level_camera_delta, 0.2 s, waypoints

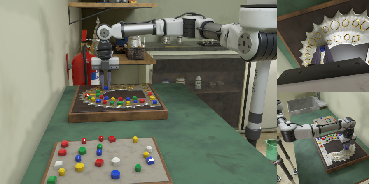R -136 305 1149, 0 100 1, 99 0 12, 15. Base. Camera 364, 0 28 96, 100 -1 0

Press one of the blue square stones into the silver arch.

R500507500500500500485 B500500500
